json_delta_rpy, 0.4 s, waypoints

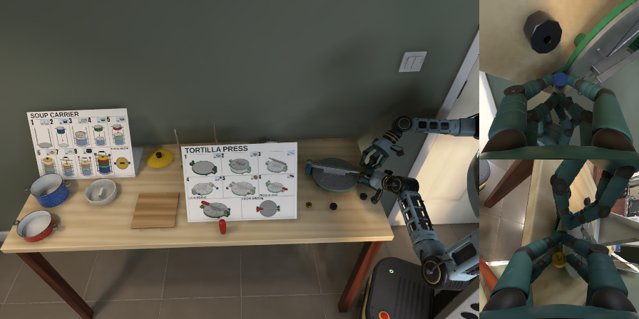R 406 -190 48, 36 71 -60, 50 39 77, 0, tips 19 -4 130, 19 9 130, -19 19 131, -19 -18 131. L 399 -123 42, 54 -55 -63, 82 18 55, 15, tips 18 17 130, 19 -14 130, -19 -5 131, -19 4 131. Base. Camera 447 894 1080, 32 -63 -71, -90 -43 -4

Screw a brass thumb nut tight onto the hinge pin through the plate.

{"right": {"position": {"x": 1.3, "y": -5.0, "z": 0.5}, "rotation": {"roll": -24.4, "pitch": -20.5, "yaw": 28.0}, "thumb": {"thumb_x": 0.0, "thumb_y": 1.4, "thumb_z": -0.6}, "index": {"index_x": 0.0, "index_y": -3.8, "index_z": -1.8}, "middle": {"middle_x": 0.0, "middle_y": -4.3, "middle_z": -1.3}, "ring": {"ring_x": 0.0, "ring_y": 5.3, "ring_z": -1.4}}, "left": {"position": {"x": -0.1, "y": -0.7, "z": 0.4}, "rotation": {"roll": -0.1, "pitch": -0.1, "yaw": 0.0}, "grip": 0.00, "thumb": {"thumb_x": -0.6, "thumb_y": -25.7, "thumb_z": -13.7}, "index": {"index_x": 2.0, "index_y": 38.0, "index_z": -27.0}, "middle": {"middle_x": 0.0, "middle_y": 37.8, "middle_z": -31.5}, "ring": {"ring_x": 0.0, "ring_y": -37.6, "ring_z": -31.6}}, "base": {"forward": 0.0, "left": 0.1, "turn_left": 0.0}}
